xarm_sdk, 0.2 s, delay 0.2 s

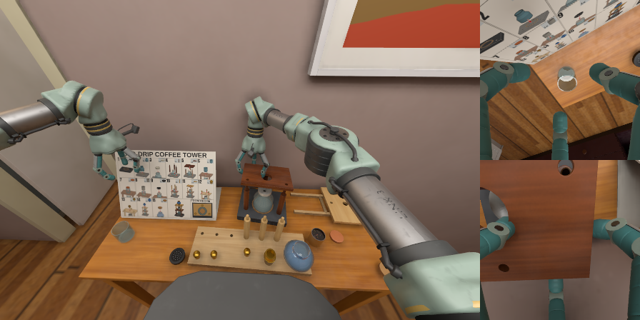R 614 -21 201, -14 4 -99, 62 78 -6, 78, tips 0 -56 146, 39 18 146, -38 16 146. L 517 430 269, 0 0 -100, 1 -100 0, 69, tips 0 42 146, 37 -22 146, -37 -21 147. Base. Camera 113 6 645, 78 3 -62, 4 -100 0
right.set_servo_cartesian([613.6, -20.8, 201.1, -176.6, -8.0, 141.0])
right.set_gripper_position(465)
right.move_thumb(0.0, -55.8, 146.3)
right.move_index(39.2, 18.0, 145.8)
right.move_middle(-38.4, 16.0, 145.7)
left.set_servo_cartesian([516.7, 430.0, 269.0, 179.9, -0.1, 0.5])
left.set_gripper_position(415)
left.move_thumb(0.0, 42.4, 146.2)
left.move_index(36.8, -21.5, 146.1)
left.move_middle(-37.4, -21.4, 146.9)
base.move(0.0, 0.0, 0.0)

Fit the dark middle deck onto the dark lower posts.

right.set_servo_cartesian([614.0, -21.5, 189.0, -176.4, -7.9, 140.9])
right.set_gripper_position(375)
right.move_thumb(1.0, -25.8, 141.3)
right.move_index(15.4, -5.1, 135.0)
right.move_middle(-22.3, 3.0, 140.7)
left.set_servo_cartesian([516.9, 430.2, 268.9, 180.0, -0.1, 0.5])
left.move_thumb(0.0, 42.7, 146.2)
left.move_index(36.7, -21.5, 146.2)
left.move_middle(-37.3, -21.2, 147.0)
base.move(0.2, 0.1, 0.0)
